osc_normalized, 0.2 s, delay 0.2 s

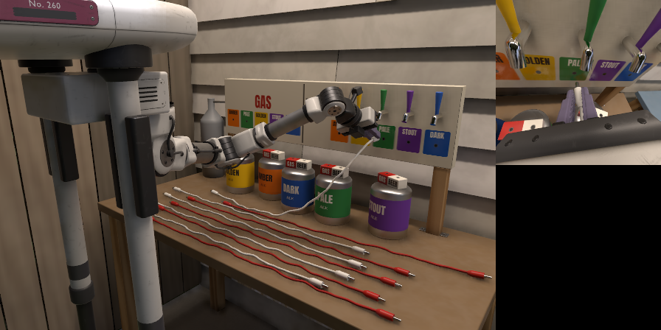R 902 -230 307, 83 -19 -53, 1 -93 37, 14. Base. Camera -216 -724 539, 71 65 -27, 67 -74 -1

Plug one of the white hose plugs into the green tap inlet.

[0.009, -0.001, -0.001, 0.000, 0.000, 0.000, 1.00, 0.000, 0.000, 0.000]
